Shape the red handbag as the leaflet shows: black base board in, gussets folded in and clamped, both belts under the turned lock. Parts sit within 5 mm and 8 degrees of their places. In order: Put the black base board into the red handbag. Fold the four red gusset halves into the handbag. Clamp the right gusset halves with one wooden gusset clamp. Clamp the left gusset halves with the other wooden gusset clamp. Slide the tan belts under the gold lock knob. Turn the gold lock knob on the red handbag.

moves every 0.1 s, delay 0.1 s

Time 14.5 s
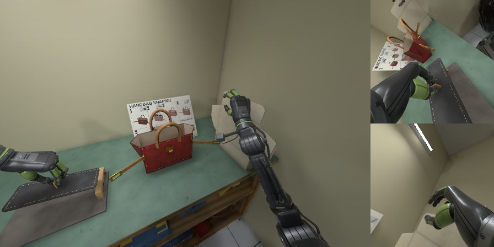C531 R548551381490518598498402517030t515524624i524569625m506570625r490540566l479539559e584617282 L389595316494599509411499455001t515461624i524445626m507444625r490459557l478460552e370577235

L533467526m499506497r499499499l500499499
L535470527501501500500
L535471527
L536472527
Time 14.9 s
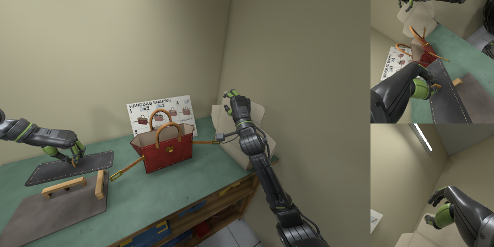C531 R548551381490517598498402517030t515524624i524569625m506570625r490540566l479539559e584617282 L402581328494599510410499456001t515461624i524445626m507444625r490458556l478458551e376578254

L536473527e517483537
L536474527e518479535
L536473527e522480535
L537473527
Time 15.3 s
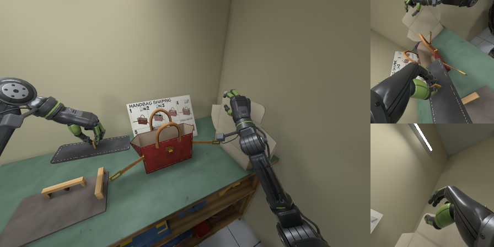C531 R548551381490517598498402517030t515524624i524569625m506570625r490540566l479539559e584617281 L417570340494599510410499456001t515461624i524445626m507444625r490458556l478458551e383571271

L536473527
L536474527
L536474527501501499500
L537474526
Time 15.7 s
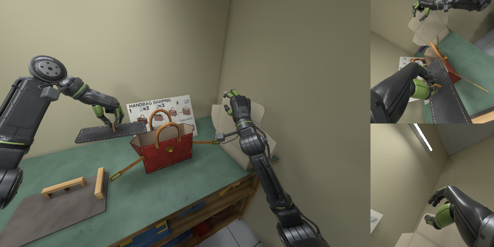C531 R548551380490517598498402517030t515524624i524569625m506570625r490540566l479539559e584617281 L433559352495599509410499456001t515461624i524445626m507444625r490458556l478458551e395562286

L538476526
L541481525
L543486523
L544492522
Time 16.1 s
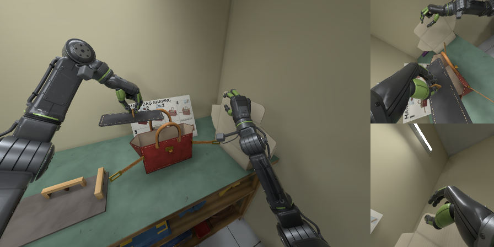C531 R548551380490517598498402517030t515524624i524569625m506570625r490540566l479539559e584617281 L450551364495599509410500457001t515461624i524445626m507444625r490458556l478458551e411551296

L545499521
L541512519t503488496r500499500
L535524516
L526527512
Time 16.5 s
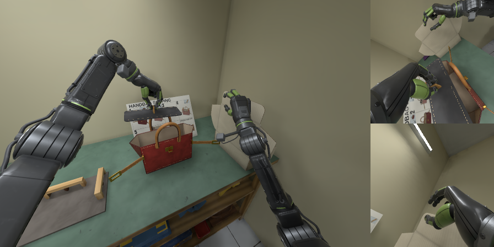C531 R548551380490517598498402517030t515524624i524569625m506570625r490540566l479539559e583617281 L468553373495599510410500457001t515461624i524445626m507444625r490457556l478458551e427545301

L518523508
L509512503
hold
L499499498
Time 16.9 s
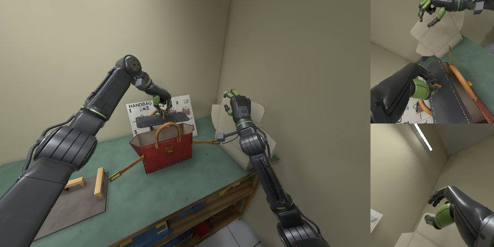C531 R548551380490518598498402517030t515524624i524569625m506570625r490540566l479539559e584617281 L475561377495599510410500457001t515461624i524445626m507444625r490457556l478458551e433549303

hold
hold
hold
hold
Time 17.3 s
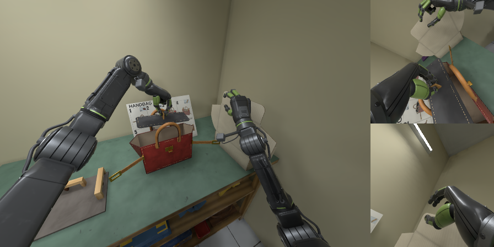C531 R548551380490517598498402517030t515524624i524569625m506570625r490540566l479539559e584617281 L475562377495599510410500457001t515461624i524445626m507444625r490457556l478458551e433549303

L498498498
hold
hold
L499499498
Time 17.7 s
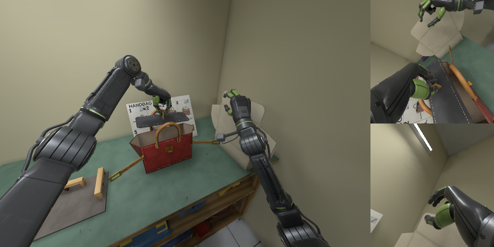C531 R548551380490517598498402517030t515524624i524569625m506570625r490540566l479539559e584617281 L475561377495599510410500457001t515461624i524445626m507444625r490457556l478458551e432549303

hold
L499505498
L499517498500498500500
L498529498500497501500
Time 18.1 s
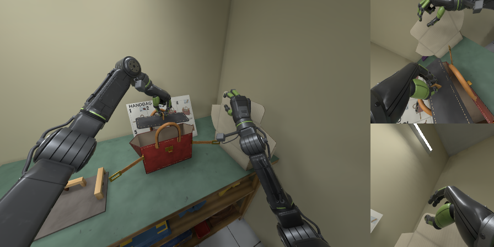C531 R548551380490517598498402517030t515524624i524569625m506570625r490540566l479539559e584617281 L475563377495599510410500456001t515461624i524445626m507444625r490457556l478458551e432550303

L499534498499497501500e489522498
L499535498e490522497
L499536498500499500500
L499537498
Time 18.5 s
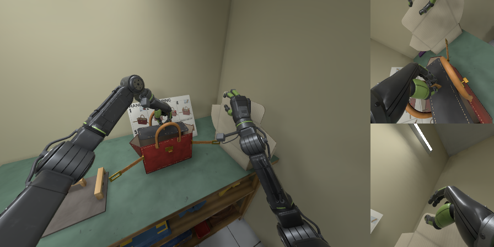C531 R548551380490517598498402517030t515524624i524569625m506570625r490540566l479539559e584617281 L474578376493599509412498453001t515461624i524445626m507444625r490457556l478458551e427560302

L499537499
L500538499500500499500
L500538499
L499538498
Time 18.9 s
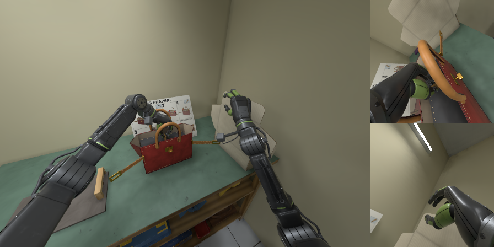C531 R548551380490517598498402517030t515524624i524569625m506570625r490540566l479539559e584617281 L474595377494599509412499453001t515461624i524445626m507444625r490457556l478458551e425571300

L499537498
L499538498
L500538499
L500535499
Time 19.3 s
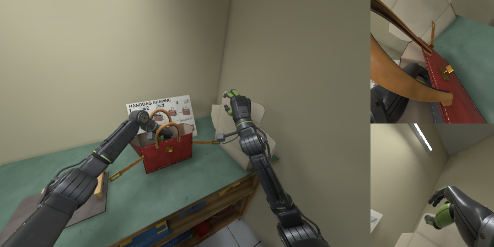C531 R548551380490517598498402517030t515524624i524569625m506570625r490540566l479539559e584617281 L474612377494599509412499453001t515461624i524445626m507444625r490457556l478458551e424581297

L500529499
L499522499
L500515499
L500509498
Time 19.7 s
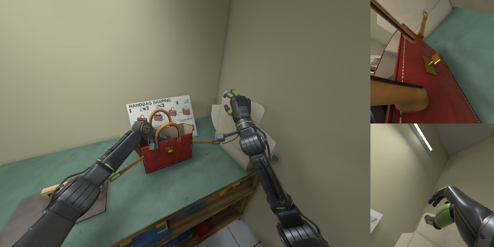C531 R548551380490517598498402517030t515524624i524569625m506570625r490540566l479539559e584617281 L474625377494599509412499453001t515461624i524445626m507444625r490457556l478458551e425587295

hold
Lt501488496i498507497m499505498
hold
hold
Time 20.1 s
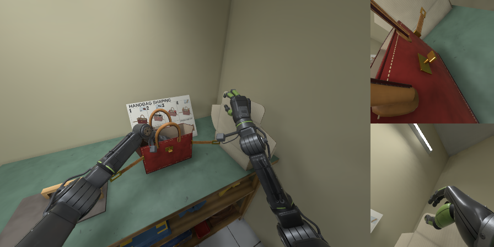C531 R548551380490517598498402517030t515524624i524569625m506570625r490540566l479539559e584617281 L474626376494599509412499453001t515461624i524445626m506444625r490457556l478458551e425589295

L500498501
L500498502
hold
L500498499
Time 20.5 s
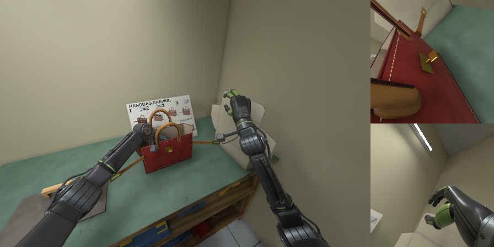C531 R548551380490517598498402517030t515524624i524569625m506570625r490540566l479539559e584617281 L474626377494599509412499453001t515461624i524445626m506444625r490457556l478458551e426588295

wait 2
Lt501491497i499505498m500504498
Lt500497499i500502499m500501499
Lt500501500i500499500m500499500
Lt500503500i500497500m500497500
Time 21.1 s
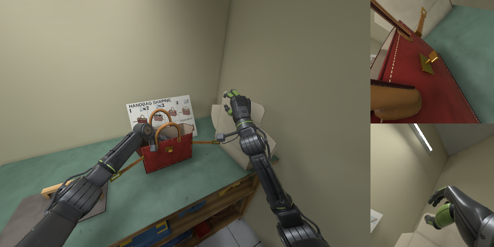C531 R548551380490517598498402517030t515524624i524569625m506570625r490540566l479539559e584617281 L474626377494599509412499453003t515462625i524444626m506443625r490457556l478458551e426588295

Lt500505500i500495500m500495500
Lt500506500i500495500m500495500r500502504l500501504
Lt500504500m500498500r500501504l500501503
Lr500502506l501502506
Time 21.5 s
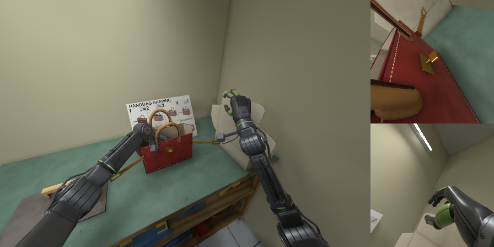C531 R548551380490517598498402517030t515524624i524569625m506570625r490540566l479539559e584617281 L474626377494599509412499453014t514467625i524439626m506438625r490458558l478459553e426588295

L500497499r500500504l501501503
L500486499r500500503l500500503
L499472498r500500502l500500502
L499460498r500500502
